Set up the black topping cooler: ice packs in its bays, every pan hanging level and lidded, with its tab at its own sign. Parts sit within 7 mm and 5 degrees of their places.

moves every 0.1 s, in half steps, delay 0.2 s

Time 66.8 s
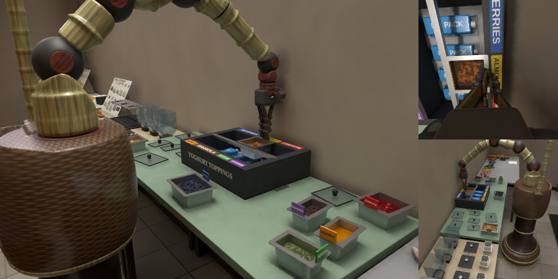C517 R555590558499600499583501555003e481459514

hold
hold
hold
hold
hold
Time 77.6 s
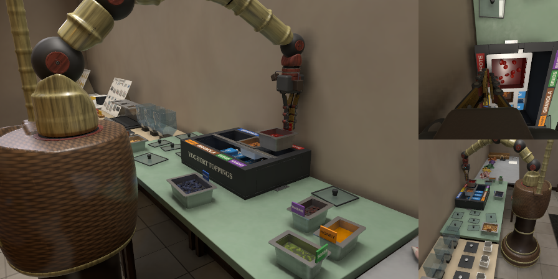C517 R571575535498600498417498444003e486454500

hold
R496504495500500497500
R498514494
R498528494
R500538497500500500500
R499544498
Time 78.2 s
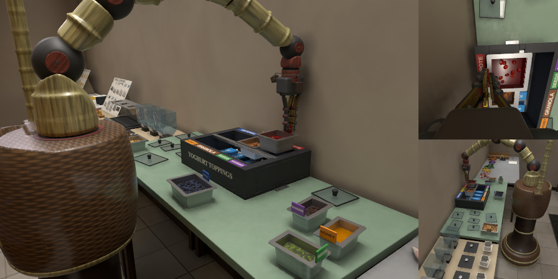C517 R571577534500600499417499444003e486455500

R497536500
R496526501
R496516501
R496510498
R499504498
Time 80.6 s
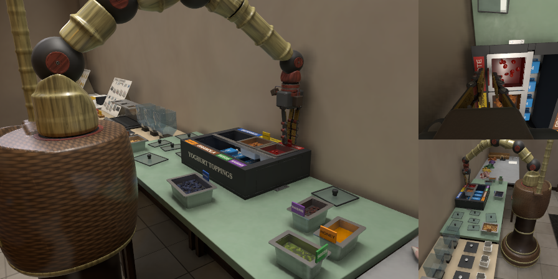C517 R571589534500600499417499444020e488460501

R489478428500498500500
R483492404
R482494389500498500500
R479498383500496500500
R479498383
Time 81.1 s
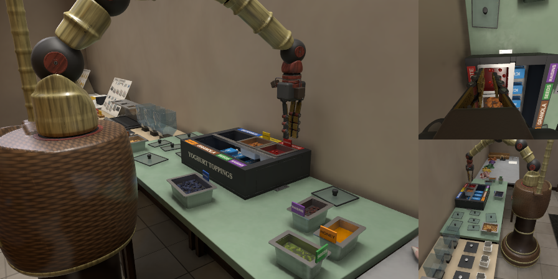C517 R569579519500600499417499444020e485451492

R478496385500498500500
R479496386500498500500
R479496386498496501500
R479498383498496501503
R479496383
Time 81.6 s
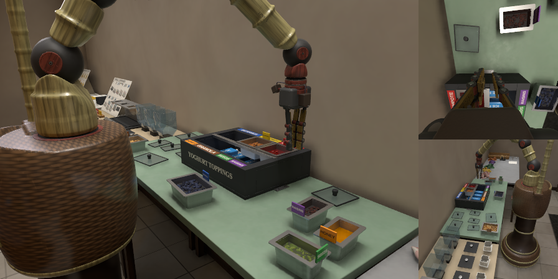C517 R564579490500600500419500442020e482443476

R478498385499498498500
R479506386
R479516389498498501500
R481534401498496501500
R485546415
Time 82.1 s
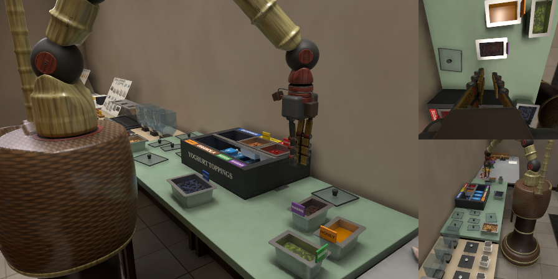C517 R560580458501600501420501440020e480441460

R489550441
R492546462
R493534482
R495520497
R498506501
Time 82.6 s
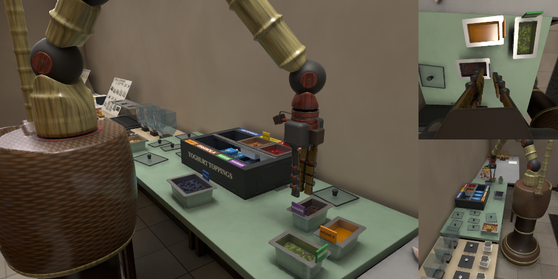C517 R556592435500600501421500438023e483448448

hold
hold
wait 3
R497496503
hold
hold
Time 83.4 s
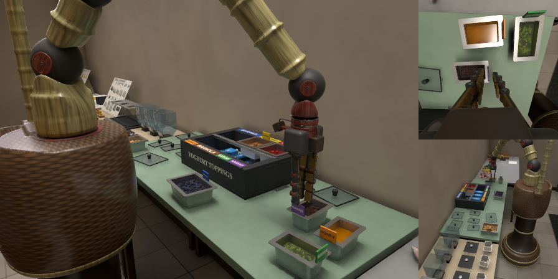C517 R556596434500600500421500438023e484450448

hold
R496506501
R493516501500498497500
R493526501
R496528501
R496526501
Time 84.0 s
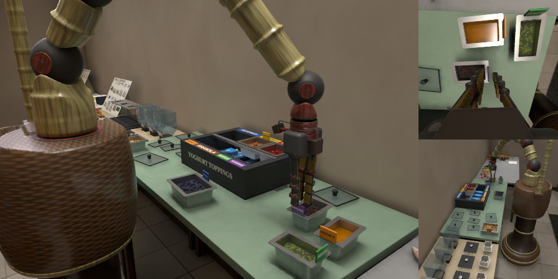C517 R555598435500600500422501438023e485451448

R498520501
R498508501
hold
hold
R497496500500500500477
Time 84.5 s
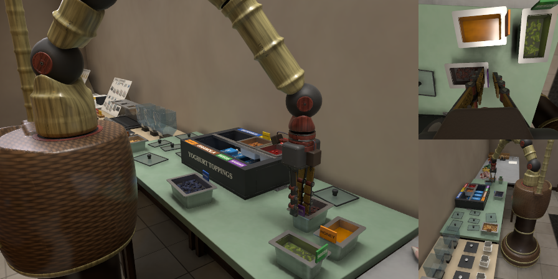C517 R555604435501600500422501437023e487455448

R497496500
hold
hold
hold
hold
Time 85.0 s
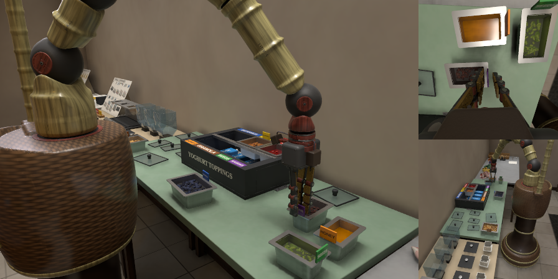C517 R555604435501600500422501437022e487455448

hold
hold
hold
hold
hold
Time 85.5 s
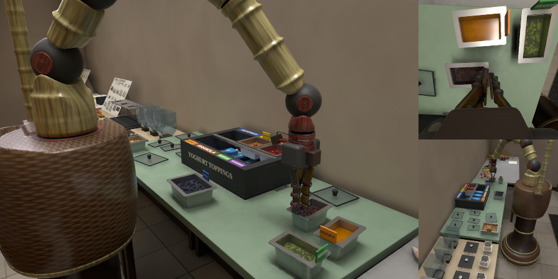C517 R555604435501600500422501437004e487455448

hold
R497484500
R495470504
R492444515
R483422530502502499500
R473408552
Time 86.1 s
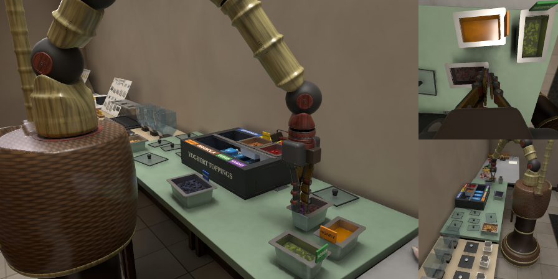C517 R555602435501600500422501437003e486453448

R463406571500502500500
R456410587500504500500
R453418596503504500500
R451440600503504500500
R451462600503504500500
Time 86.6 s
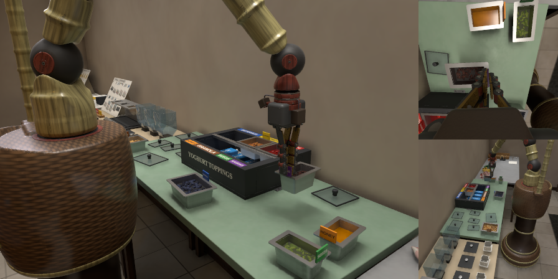C517 R549582447502600500421501439003e473435457

R448482600
R451492600503504500500
R453496598503504500500
R454496594503504500500
R457498582503504500500
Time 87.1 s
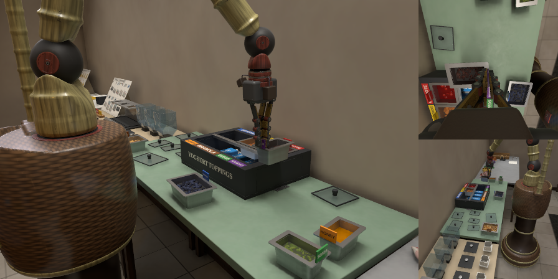C517 R535571477503600500419502442003e461425470

R465500564
R477506544
R487512527
R493516511
R497512503
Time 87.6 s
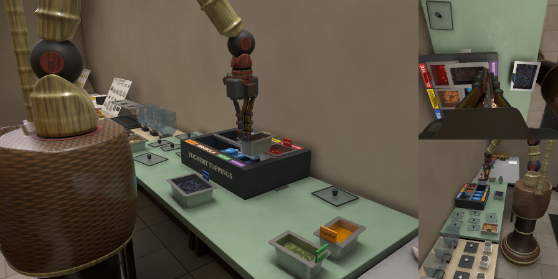C517 R525572496503600501417503444003e456424479

R499506498
hold
R497496500
hold
hold
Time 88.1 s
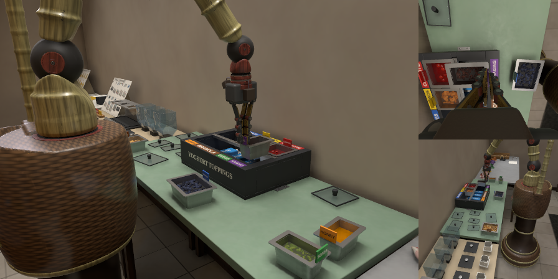C517 R525575498502600502417503444003e458425480

R501504502500502500500
R504514502498502501500
R504530502
R500540500
R496542498
R499536498
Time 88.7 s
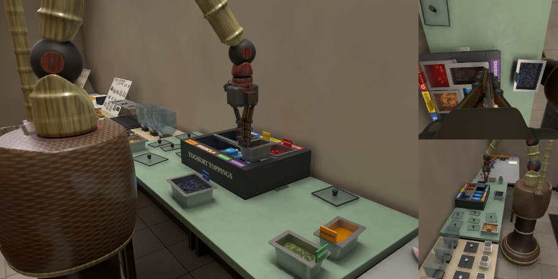C517 R526579498501600501417501444003e461428481

R499526498
R497520500
R497512500
R497504500
hold
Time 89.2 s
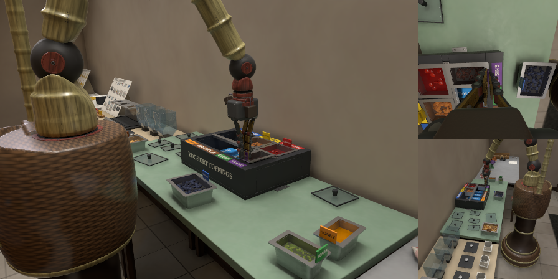C517 R526589498501600501417502444003e466434482

R497496500
hold
hold
R498498501500500500514
hold
R497496500
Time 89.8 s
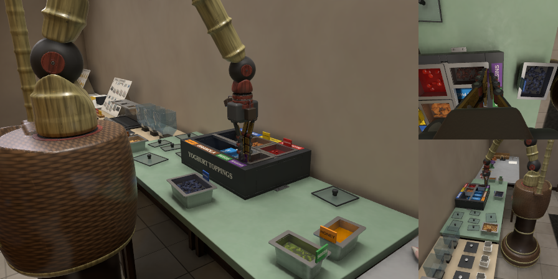C517 R526590498501600501417502444003e467434482

hold
hold
hold
hold
hold
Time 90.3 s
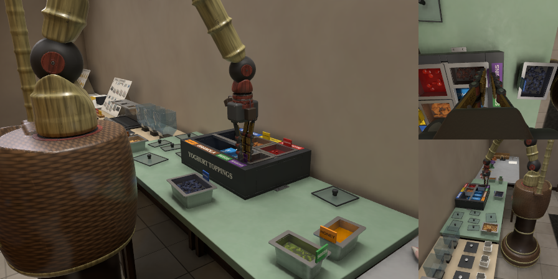C517 R526590498501600501417501444012e467435482

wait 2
R497484500
R499468498
R501450492499496498500
R502444480500492500500
R509458455500482500500
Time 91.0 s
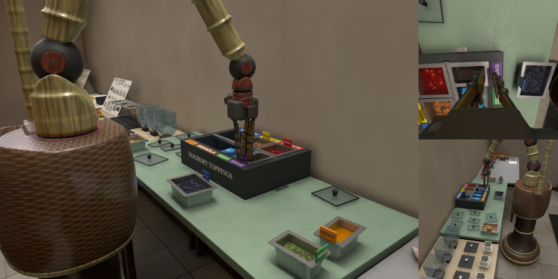C517 R526589498501600501417502444020e465433482

R517478430500470500500
R524492408500460500500
R528496392500454500500
R527498384498450501500
R527498384497450500500
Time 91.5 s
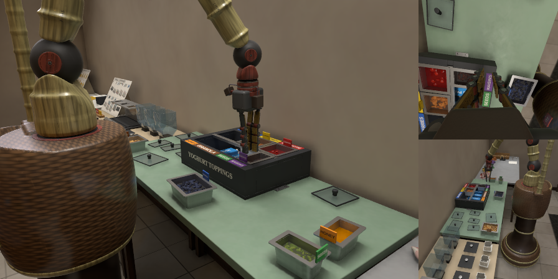C517 R530579484502600501431502428020e463428473

R527498387497450500500
R528496389497450500500
R530496387499450498500
R529496386497450497500
R526496386496450498500
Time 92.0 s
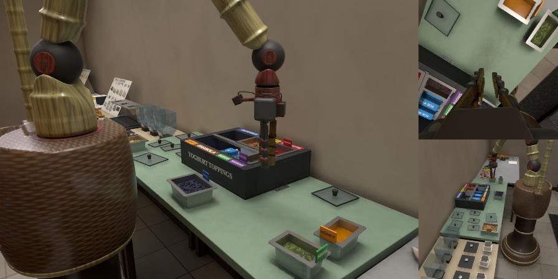C517 R538579453500600502471502404020e468432458

R527496387497450500500
R530496387497450500500
R528500389496450498503
R528506389497450497500
R525516391499452498500
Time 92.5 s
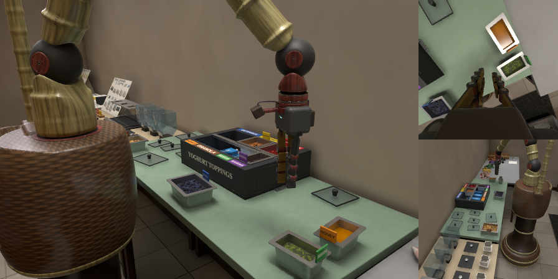C517 R547579422500600502518502402020e473438442

R523532401497456500500
R519544418496462498500
R514550443497474497500
R508546464497484497500
R503534485496490498500
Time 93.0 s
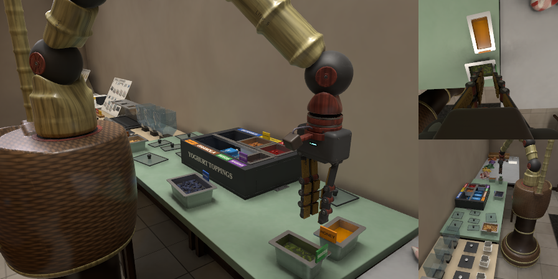C517 R554587394500600501557501418023e480451427

R500518497
R498506501499500498500
hold
hold
hold
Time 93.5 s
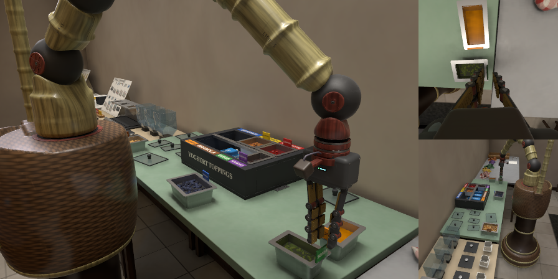C517 R556595389500600500563500423023e483457424

R497506503
R497518505
R498528504
R498530501
R497524500
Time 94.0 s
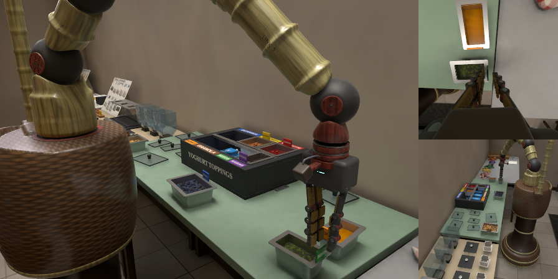C517 R556597389501600500563500422023e483459424

R496516501
R496508501
hold
hold
hold
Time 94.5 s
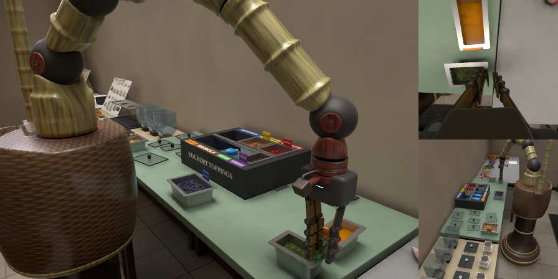C517 R556604389501600500563500422023e485463423

R498496501500500500477
hold
hold
hold
hold
hold
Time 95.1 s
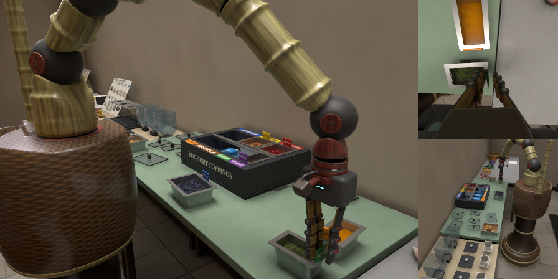C517 R556604389500600500563500422020e485463423

hold
hold
hold
hold
hold
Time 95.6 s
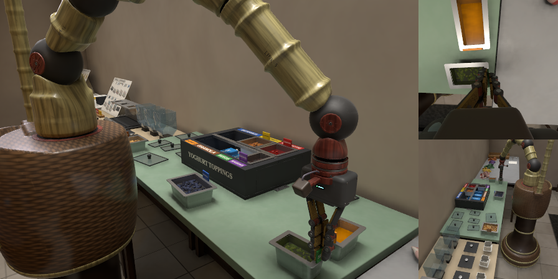C517 R556604389500600500563500422004e485463423

hold
R496484501
R495470504
R493448511500504500500
R488432526501510502500
R485414547500518500500
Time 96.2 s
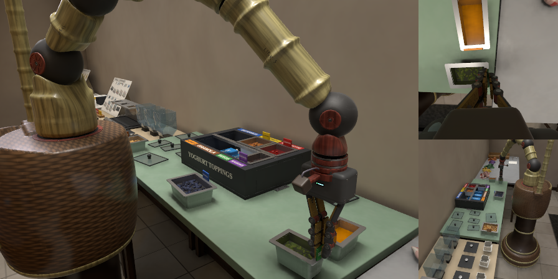C517 R556602389501600500563499422003e484461424

R476408568501526502500
R469406584501532502500
R466410595504536502500
R465418601504538502500
R467428600503538503500
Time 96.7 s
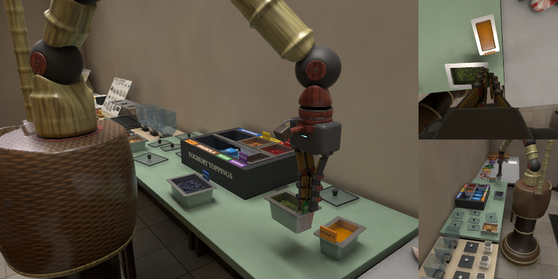C517 R551581404501600499547499412003e475443434

R467450600503538503500
R467470600503538503500
R465486601503538500500
R465494601503538500500
R465496601504538502500
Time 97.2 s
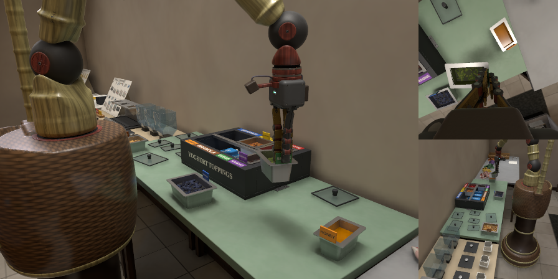C517 R543566428501600500517500401003e464428449

R465496601504538502500
R464496599503538500500
R464498599503538500500
R467496600503538500500
R467496600503538500500
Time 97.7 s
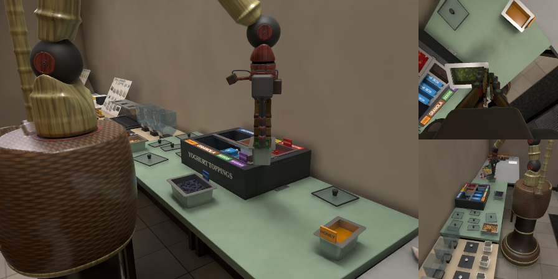C517 R534565455501600500481501402003e457422461

R465496601503538500500
R465496601503538500500
R465496601504538502500
R465498598504538502500
R467500594503536500500
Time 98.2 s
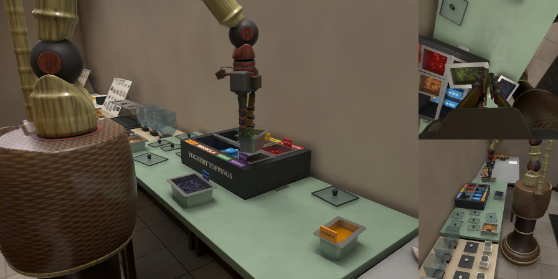C517 R526565482502600500448501415003e451420473

R470502588503532500500
R476512573503528500500
R482524555503522500500
R487532534503514500500
R493534519502508499500
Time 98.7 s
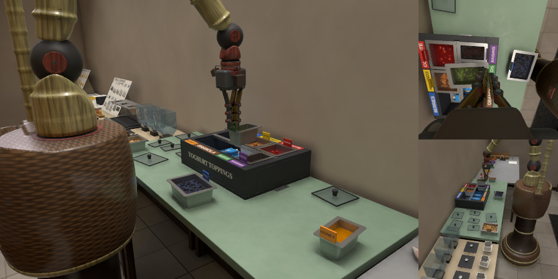C517 R517567509501600500421501438003e449420483

R497526505
R499514498
R499504498
R499498498
hold
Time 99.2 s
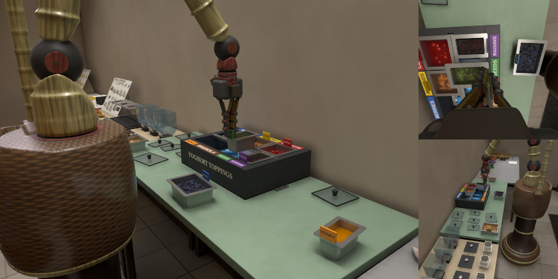C517 R515575514501600501417502444003e452424487

hold
hold
hold
R500496497502500499500
hold
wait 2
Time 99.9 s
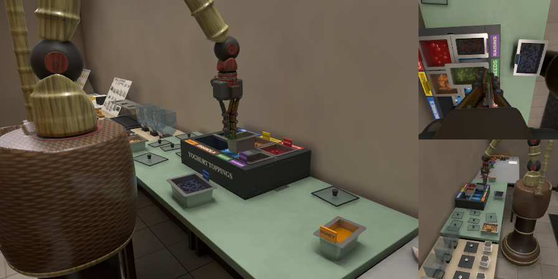C517 R515575514502600501417502444003e453424487

R499506498
R499516498
R499530498
R500538500
R497542497
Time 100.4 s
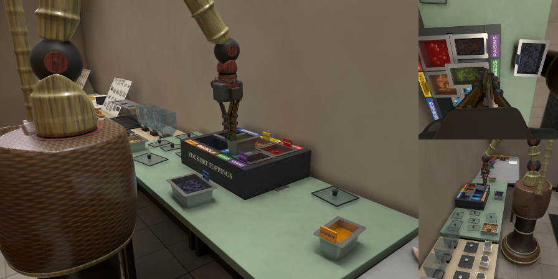C517 R515577514502600501417502444003e454425488

R499538498
R497530497
R499520498
R499510498
R497504500
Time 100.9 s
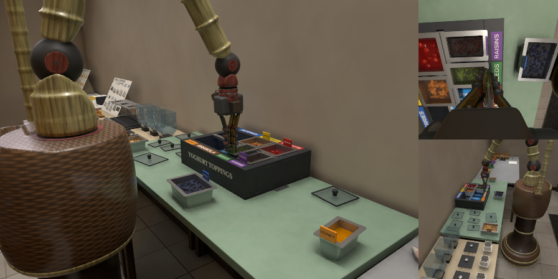C517 R515588514502600501417502444003e460432490

hold
hold
hold
R499498498500500500514
hold
hold
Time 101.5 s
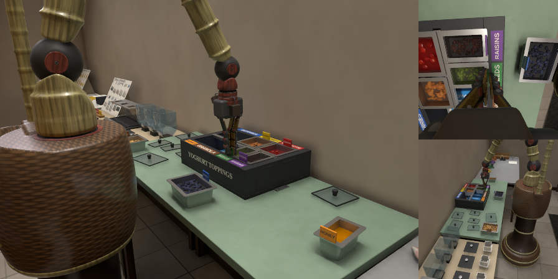C517 R515590514502600501417502444003e461433491

hold
hold
hold
hold
hold
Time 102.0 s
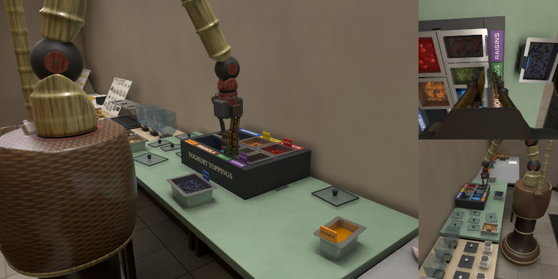C517 R515590514502600501417502444020e461433491

R499482498
R500466497
R502450490
R506446476
R519458452
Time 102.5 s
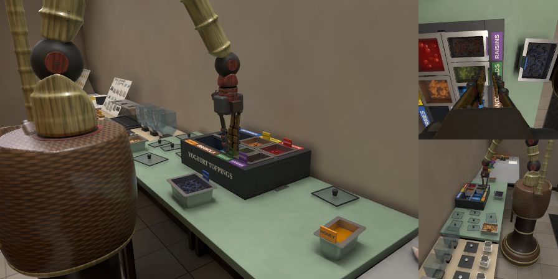C517 R516587514502600501417502444020e459431490

R531480429498498501500
R541494407498496501500
R548498393498496501503
R548498387
R548496387499498498500
